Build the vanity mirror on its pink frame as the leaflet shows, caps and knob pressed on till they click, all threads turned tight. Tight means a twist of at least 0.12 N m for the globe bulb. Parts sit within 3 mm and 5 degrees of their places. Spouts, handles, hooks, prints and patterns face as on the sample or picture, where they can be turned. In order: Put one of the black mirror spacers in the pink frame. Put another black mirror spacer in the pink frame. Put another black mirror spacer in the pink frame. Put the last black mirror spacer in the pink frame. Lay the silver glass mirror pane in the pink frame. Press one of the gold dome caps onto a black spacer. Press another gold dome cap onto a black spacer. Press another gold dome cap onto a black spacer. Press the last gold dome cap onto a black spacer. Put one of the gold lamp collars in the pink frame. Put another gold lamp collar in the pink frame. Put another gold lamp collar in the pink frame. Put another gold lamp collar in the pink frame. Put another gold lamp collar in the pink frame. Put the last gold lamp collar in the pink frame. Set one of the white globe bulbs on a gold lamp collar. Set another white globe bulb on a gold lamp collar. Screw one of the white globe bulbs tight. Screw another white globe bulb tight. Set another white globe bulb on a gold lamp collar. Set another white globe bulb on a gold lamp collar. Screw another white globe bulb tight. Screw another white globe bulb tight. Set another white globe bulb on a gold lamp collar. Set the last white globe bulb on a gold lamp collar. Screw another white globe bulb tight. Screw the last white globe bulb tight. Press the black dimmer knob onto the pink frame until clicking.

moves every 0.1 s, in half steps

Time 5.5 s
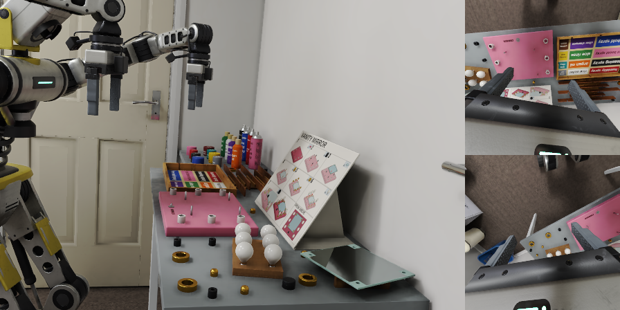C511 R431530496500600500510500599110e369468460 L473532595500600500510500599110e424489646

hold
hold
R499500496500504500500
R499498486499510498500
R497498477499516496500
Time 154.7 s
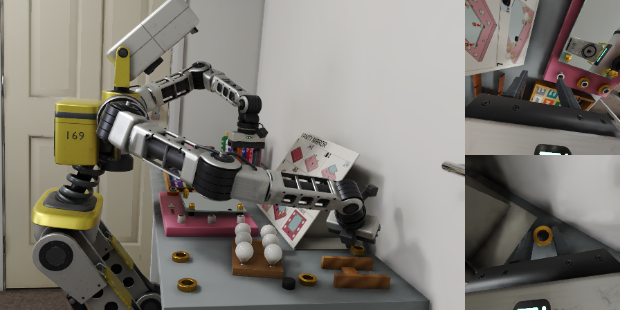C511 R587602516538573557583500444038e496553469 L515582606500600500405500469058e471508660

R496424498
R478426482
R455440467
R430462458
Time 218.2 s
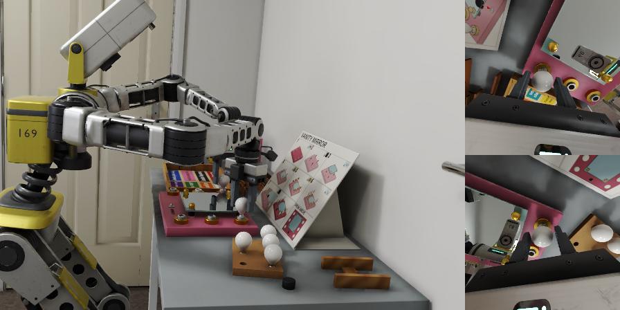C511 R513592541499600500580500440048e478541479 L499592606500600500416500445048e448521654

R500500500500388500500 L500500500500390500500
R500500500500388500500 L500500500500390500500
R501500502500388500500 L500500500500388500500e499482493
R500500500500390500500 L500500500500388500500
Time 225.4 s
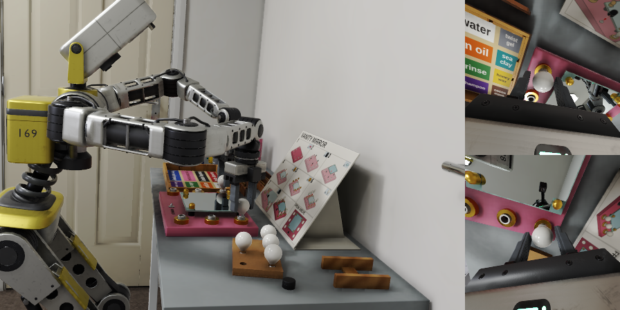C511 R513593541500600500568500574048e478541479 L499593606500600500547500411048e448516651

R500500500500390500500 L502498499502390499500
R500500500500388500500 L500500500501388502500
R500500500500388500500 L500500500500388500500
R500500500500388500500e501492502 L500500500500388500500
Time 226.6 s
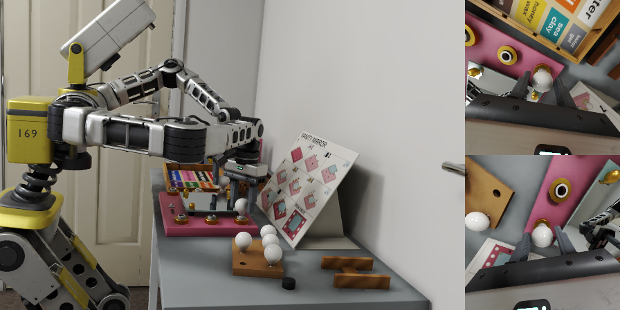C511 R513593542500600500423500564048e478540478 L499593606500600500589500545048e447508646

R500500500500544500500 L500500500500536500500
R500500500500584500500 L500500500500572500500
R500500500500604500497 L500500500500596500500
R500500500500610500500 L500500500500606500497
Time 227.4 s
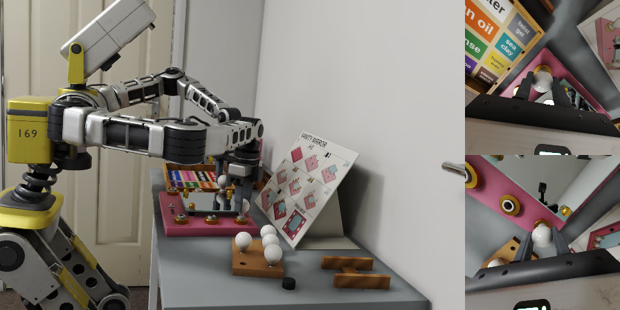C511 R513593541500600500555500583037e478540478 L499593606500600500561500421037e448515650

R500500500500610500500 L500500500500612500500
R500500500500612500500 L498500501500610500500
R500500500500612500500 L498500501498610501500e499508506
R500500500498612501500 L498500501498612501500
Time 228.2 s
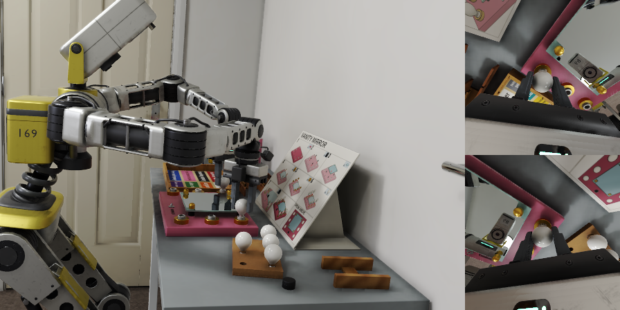C511 R513593541500600500578500438037e478541479 L499593606500600500416500446037e448522654

R500500500500612500500 L498500501500612500500
R500500500500612500500 L498500501501612502500e500508503
R500500500500612500500e501494502 L500500503500610503500
R500500500500610500500 L500500503501610502500
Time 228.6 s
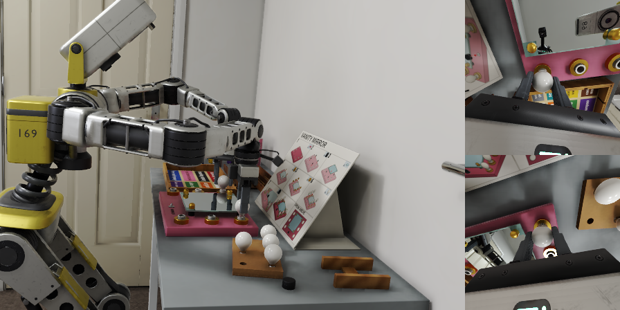C511 R513593541500600500517500401037e478541478 L499593606500600500401500516037e448524654

R500500500500610500500 L500500503501610502500
R500500500500612500500 L500500503501612502500
R500500500500612500500 L500500503501612502500e502502499
R500500500500612500500 L501500502501610502500
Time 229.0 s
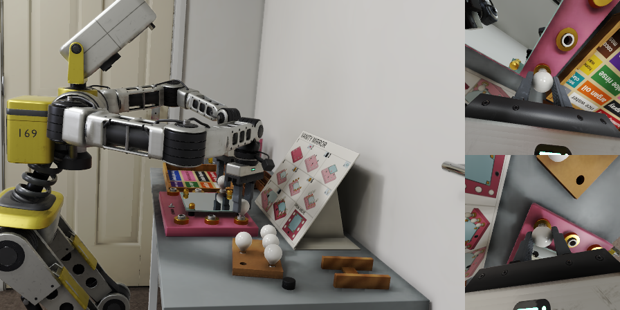C511 R513593541500600500431500428037e478541478 L499593606500600500454500589037e448526655

R500500500500610500500 L501500502501610502500
R500500500500610500500 L501500502500610500500
R500500500500610500500 L501500502500602500500
R500500500500600500500 L501500502500586500500
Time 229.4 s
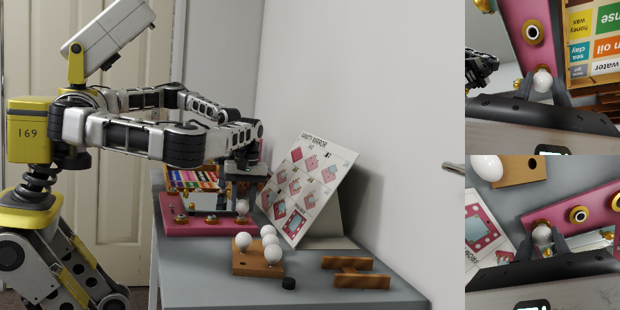C511 R513594541500600500400500491037e478542478 L499593606500600500522500598037e448528656

R500500500500562500500 L501500502500552500500
hold
hold
R500500500500500500500 L500500500500500500500
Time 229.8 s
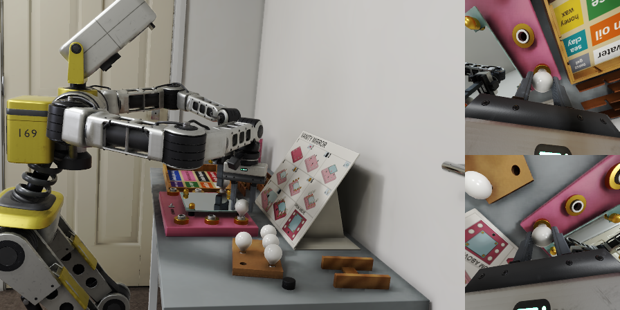C511 R513594541500600500402500518037e478542478 L499593606500600500544500590037e448529656

R500500500500494500511 L500500500500494500511
R500500500500456500500 L500500500500464500500
R500500500500416500500 L500500500500428500500e502490496
R500500500500396500500 L500500500500406500500
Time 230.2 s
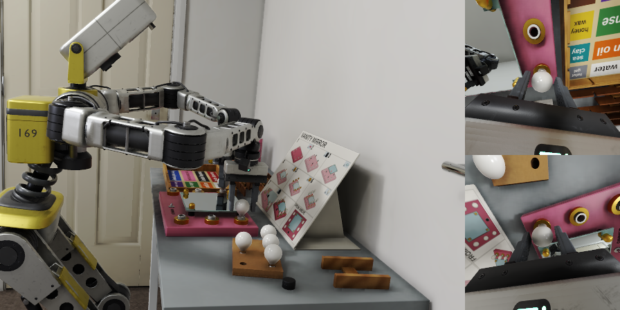C511 R513594541500600500403500477048e478542478 L499593606500600500509500600048e448528656

R500500500500392500500 L500500500500394500500
R500500500500390500500 L500500500501390502500
R500500500500388500500 L500500500501390502500e501486494
R500500500500388500500e501492502 L500500500500388500500
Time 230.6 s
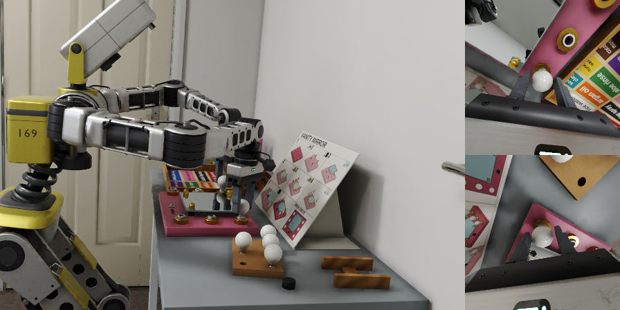C511 R513594541500600500451500413048e478542479 L499593606499600500434499575048e448526655

R500500500500388500500 L500500497502388499500
R500500500500390500500 L499500498502390499500
R500500500500390500500 L500500500500390500500
R500500500500388500500 L500500500500388500500
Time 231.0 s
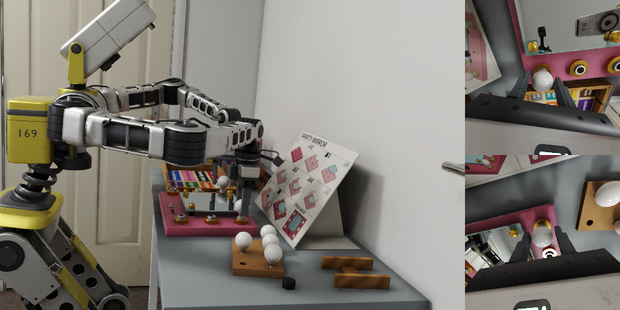C511 R513594541500600500531500405048e478541479 L499593606499600500400499502048e448524654

R500500500500388500500 L500500500500388500500e499486496
R500500500500388500500 L500500500500390500500
R500500500500390500500 L500498500502390499500
R500500500501390502500 L500500500502388499500
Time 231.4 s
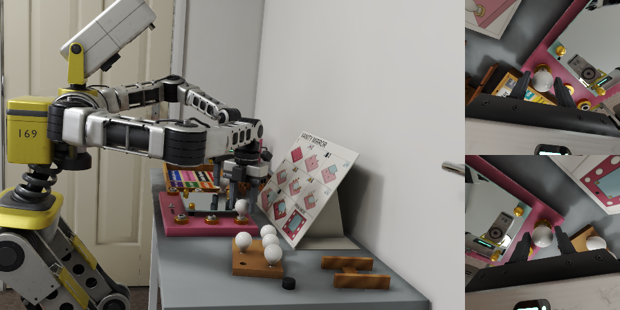C511 R513594541500600499591500458048e478541479 L499593606500600500431500428048e448522653

R500500500501388502500 L500500500500388500500
R500500500500388500500 L500500500500388500500e499482493
R500500500502388499500 L500500500500388500500
R500500500500390500500 L500500500502390499500
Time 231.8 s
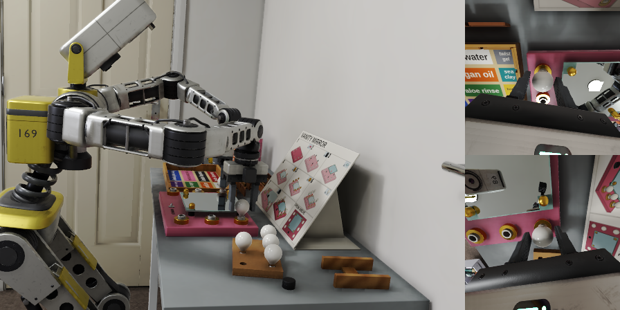C511 R513594541500600500592500540048e478541478 L499593606500600500508500400048e448518652

R500500500500390500500e501490502 L500500500502390499500
R500500500500388500500 L500500500500390500500
R500500500500388500500 L500498500500388500500
R500500500500390500500 L500500500500388500500
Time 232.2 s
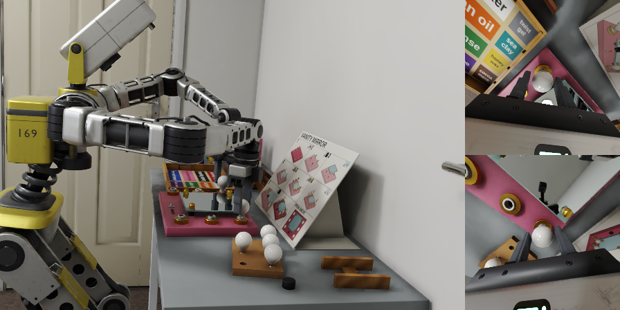C511 R513594541500600500542500591048e478540478 L499593606500600500572500430048e448516651

R500500500500390500500 L500500500500390500500e500480487
R500500500500388500500 L500500500500390500500
R500500500500388500500 L500500500500390500500
R500500500500392500500 L500500500500398500500
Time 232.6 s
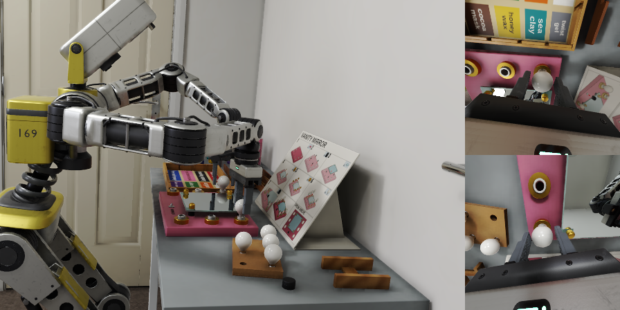C511 R513594542500600500453500588048e478540478 L499593606500600500599500515048e447511648

R500500500498402501500 L500500500501414502500
R500500500498438501500 L500500500500448500500
R500500500500476500500 L500500500500480500500
hold
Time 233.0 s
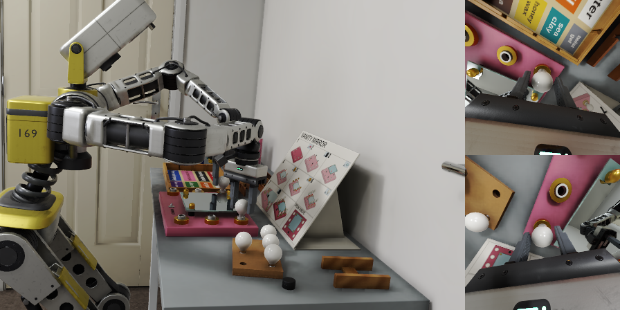C511 R513594541500600500423500564048e478540479 L499593606500600500589500546048e447510647

hold
R500500500500520500488 L500500500500542500488
R500500500500540500500 L500500500500584500500
R500500500500560500500 L500502500500604500500
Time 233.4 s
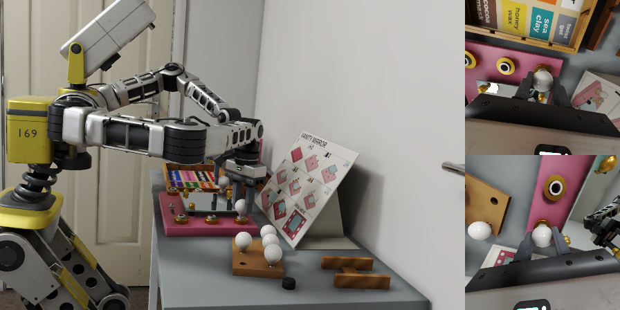C511 R513594541500600500433500575037e478540478 L499593606500600500599500517037e448511648

R500500500500576500497 L500502500500608500497e500514510
R500500500500584500500 L500502500500610500500
R500500500500586500500 L500502500500612500496
R500500500500586500496 L500502500498612501508
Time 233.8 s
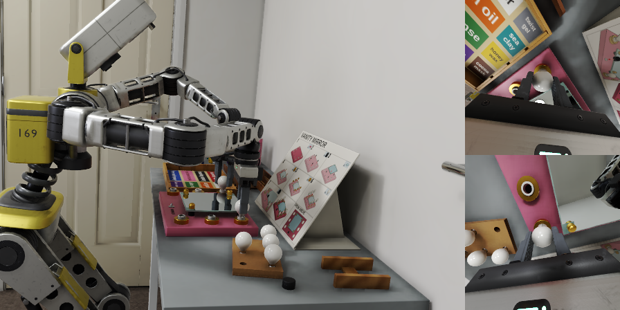C511 R513594541500600500495500600037e478541478 L499593606500600500573500432037e448515650

R500500500500586500509 L500502500498612501500
R500500500500586500500e501494502 L500502500500610500500
R500500500500584500500 L500502500500610500500
R500500500500584500500 L500502500500612500500e499510506
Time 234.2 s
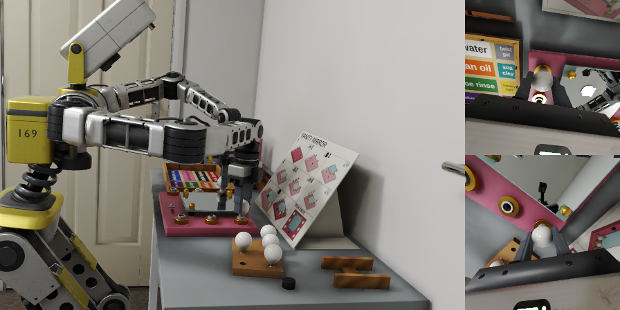C511 R513594541500600500555500583037e478540478 L499593606500600500499500400037e448519652

R500500500500586500500 L500502500500612500500
R500500500500586500500 L500502500498612501500
R500500500500586500500 L500502500498610501500
R500500500500586500500 L500502500500610500500
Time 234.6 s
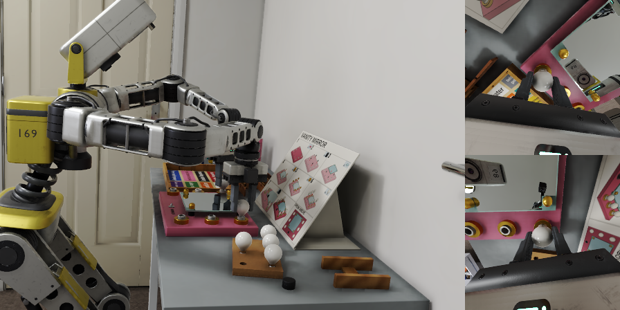C511 R513594541500600500591500541037e478541478 L499593606500600500433500426037e448522653

R500500500500586500500 L500502500500612500500e500506503
R500500500500586500500 L500502500498612501500
R500500500500584500500 L500502500498610501500
R500500500500584500500 L500502500500610500500
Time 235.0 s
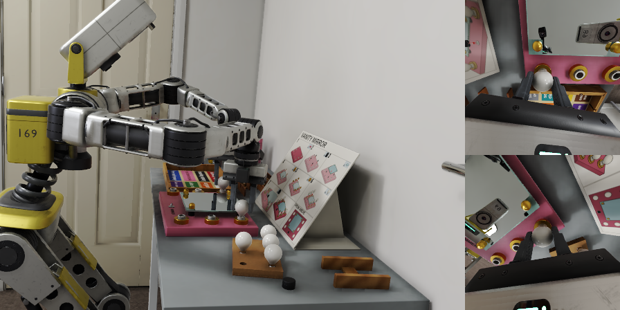C511 R513594541500600500596500471037e478541478 L499594606500600500400500510037e448524654

R500500500500586500500 L500502500500612500500
R500500500500586500500 L500502500500612503500
R500500500500586500500 L500502500501612502500e502504499
R500500500500586500500 L500502500500612500500
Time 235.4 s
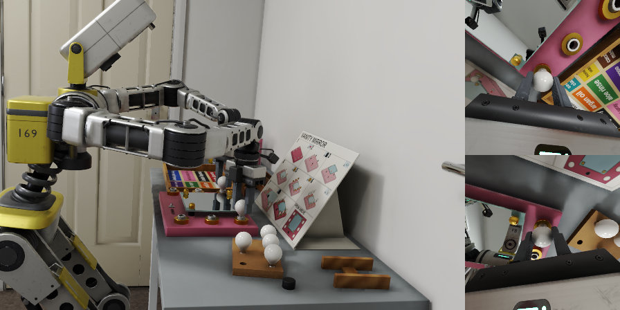C511 R513594541500600500559500419037e478542478 L499594606500600500440500580037e448526655

R500500500500582500500e501492502 L500502500500610500500
R500500500500568500500 L500502500500606500500
R500500500500550500500 L500502500500594500500
R500500500500526500500 L500502500500558500500
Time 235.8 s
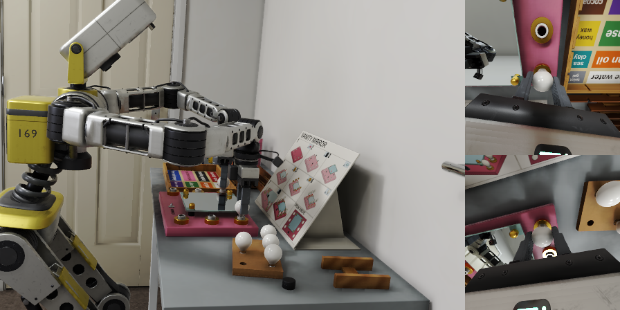C511 R513594541500600500518500402037e478541478 L499594606500600500508500600037e448528655

L500502500500522500500
hold
hold
R500500500500546500500 L500502500500546500500
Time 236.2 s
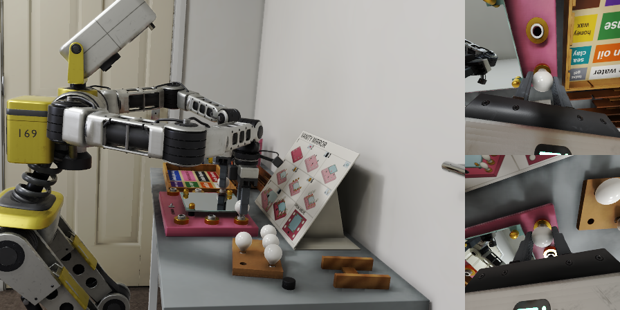C511 R513594541500600500513500401037e478541478 L499594606500600500516500599037e448528656

R500500500500586500500 L500502500500584500500
R500500500500564500500 L498502501500564500500
hold
R500500500500504500500
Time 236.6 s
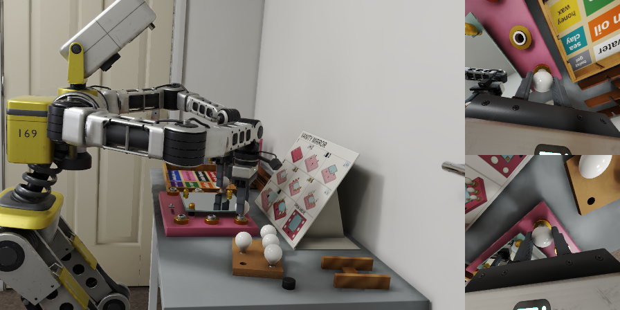C511 R513594541500600500476500403037e478541478 L499594606500600500550500586037e448529656

hold
hold
R500500500500546500500
R500500500500584500500
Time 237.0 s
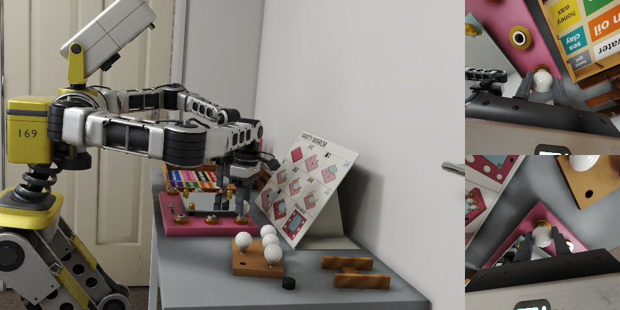C511 R513594541500600500455500411038e478541478 L499594606500600500550500586037e448529656

R500500500500564500500
R500500500500526500507
hold
hold
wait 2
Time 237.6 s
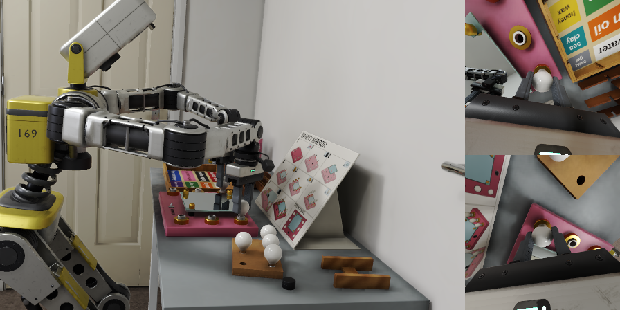C511 R513594541500600500439500420037e478542479 L499594606500600500550500586037e448529656

R500500500500502500515 L500502500500502500515
hold
hold
R500500500
hold
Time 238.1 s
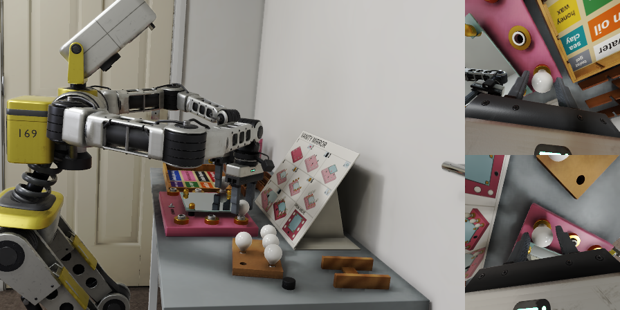C511 R513594541500600500439500421052e478542478 L499594606500600500551500586052e448529656

hold
hold
hold
L503498500
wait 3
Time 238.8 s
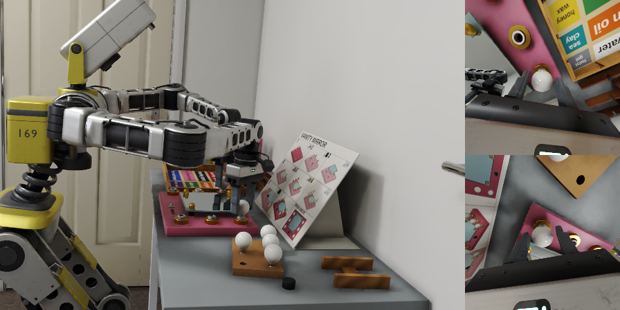C511 R513594541500600500439500421052e478542478 L499594606500600500551500586052e448529656

R500480500500498500506 L500480500500498500500
R500458500500496500500 L497460500500494500500e497472497
R500430497500488500500 L490442498500488500500
R501414492500478500500 L481436495501484502500
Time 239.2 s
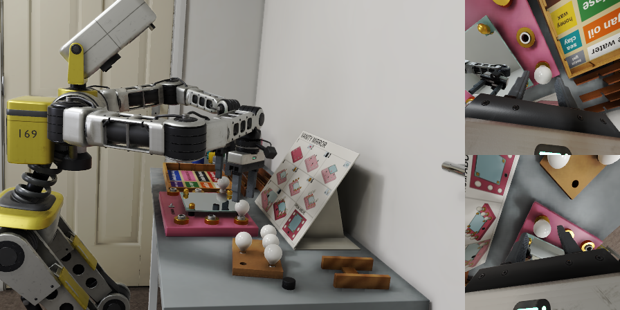C511 R513586541500600500442500418058e478538479 L499586606500600500547500588052e447525656

R500414472500474500500 L468436492500480500500
R501430448500474500500 L454442488500478500500
R503468423500472500500 L435444483500476500500
R503506405498472501500 L420444477500472500500
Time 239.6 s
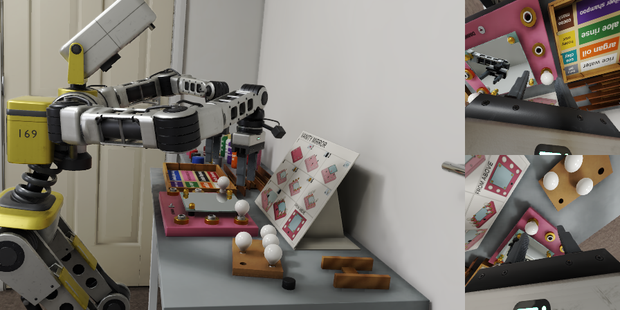C511 R514572528500600500463500407058e475533472 L486572603501600500530500596052e443518659

R502532398498472501500 L412444476501470502500
R502542401500472500500 L412444476500470503500e469458512
R503544405500472500500 L410444478498470501500e468456511
R502542411500474500500 L409444476498470501500e468456505
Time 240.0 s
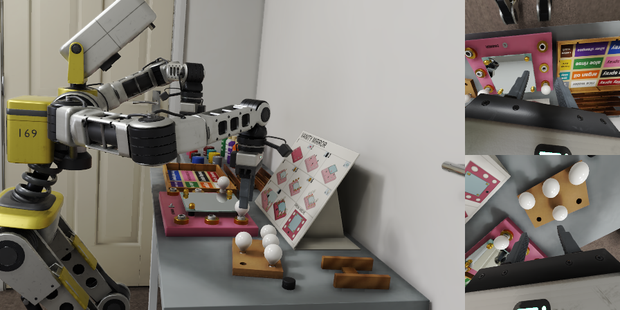C511 R514580507500600500482500402058e465537457 L467559598501600500507500600052e436509662

R502538426500478500500 L409444476500470503500
R502534445500482500500 L410444475501470502500
R502530470500490500500 L418448478500472500500
R500530487498496501500 L428456481498476501500e469460494
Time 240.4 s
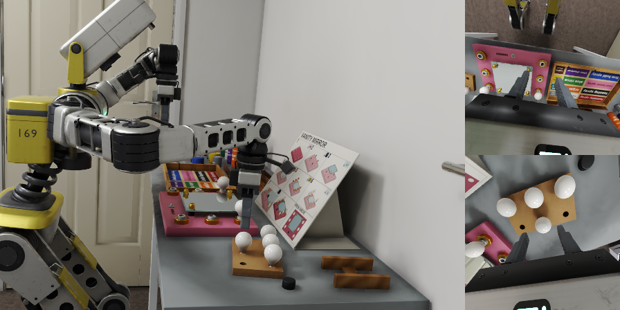C511 R514587497500600500493500400058e459539451 L450549594501600501488499599052e429500662

R500522497 L447468486500484503500
R500512500 L466478489500490503500
L485490494
L496498498500498500500
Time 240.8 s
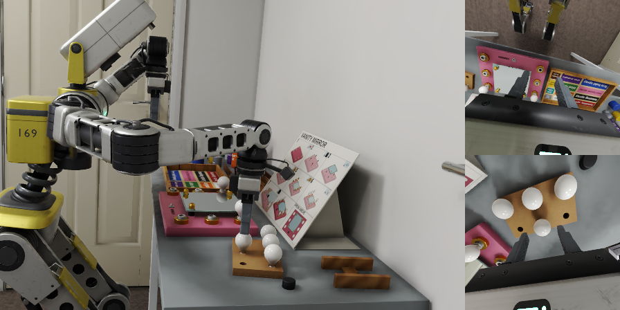C511 R514590496499600500493500400058e459540451 L442544592500600500479500598052e425495661

hold
hold
R498506501
R498516501
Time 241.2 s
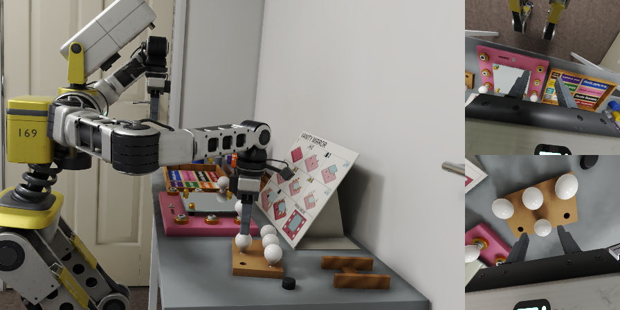C511 R514591497500600500494500400058e459540451 L442544592500600501479499598052e425495661

R498522501
R498522501
R500520500
R500520500
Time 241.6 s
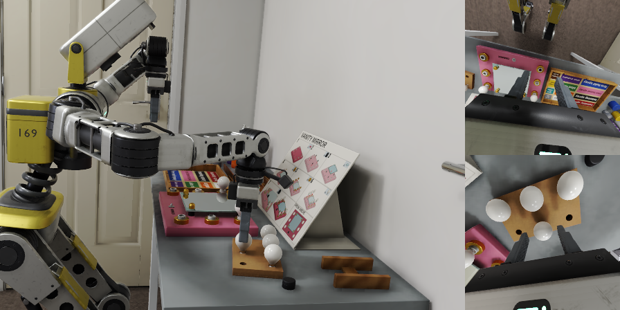C511 R514596497500600500493500400058e459542450 L442544592500600501479499598052e425495661

R500522500
R500522500
R500516500
R500508500
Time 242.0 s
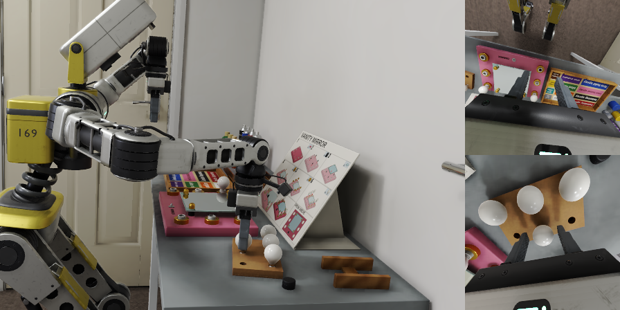C511 R514600497499600500493500400058e459543451 L442544592500600501479499598052e425495661

hold
hold
hold
R500500500502500499477
hold
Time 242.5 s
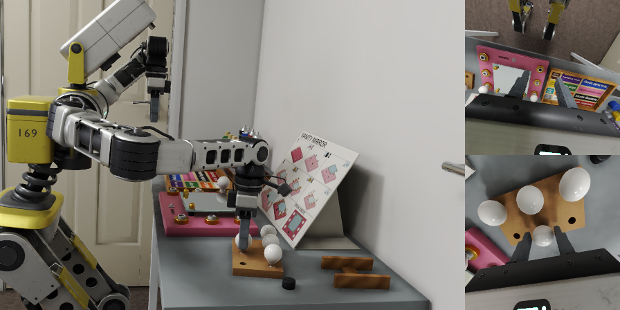C511 R514600497500600500493500400037e459543450 L442544592500600500479499598052e425495661

R500500500500500500500
R500500500500500500497
hold
hold
R500480500
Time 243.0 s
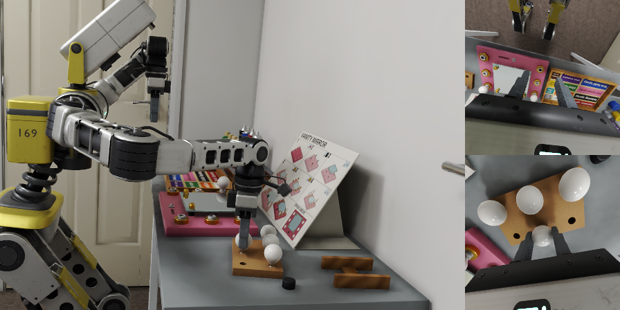C511 R514600497500600500493500400037e458543450 L442544592500600501479499598052e425495661

R500458503500498500500
R498440510500490500500
R494434521498482501500e512474508
R486444540500478500500
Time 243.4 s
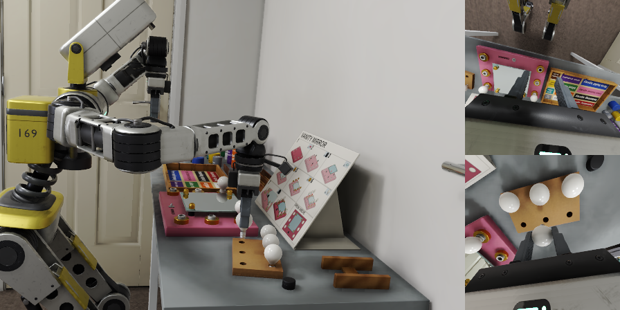C511 R513587500500600500502500400037e460539451 L442544592500600501479499598052e425495661

R481460559500476500500
R473480578500470500500
R470492591500468500500
R467498599500466500500
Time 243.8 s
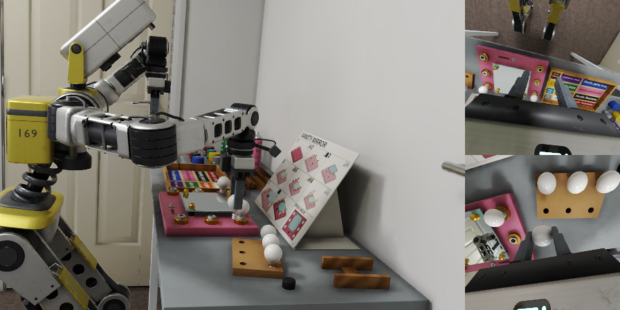C511 R508583515500600500522500402037e466538457 L442544592500600501479499598052e425495661

R465500603500466500500
R465500603500466500500
R465498603501466502500
R465498603501464502500e536492574
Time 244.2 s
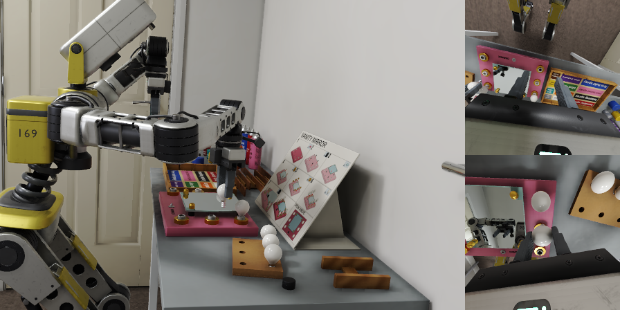C511 R500582540500600500549500413037e475538471 L442544592500600501479499598052e425495661

R466498602500464500500
R466498602500466500500
R465500603500466500500
R465500603502466499500
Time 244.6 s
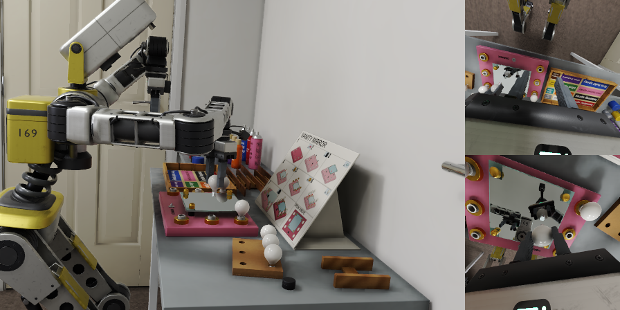C511 R492582563500600499570499429037e481537490 L442544592500600501479499598052e425495661

R465498603503464500500
R465498600501464502500
R465498600500466500500
R467498599502466499500
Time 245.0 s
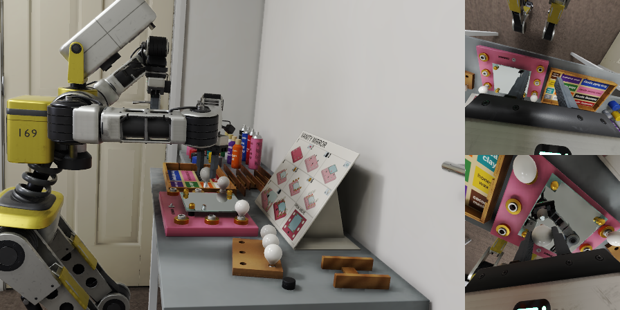C511 R485582585500600499586500450037e483536511 L442544592500600501479499598052e425495661

R469498595502468499500
R473502581500474500500
R478506562500478500500
R488516536
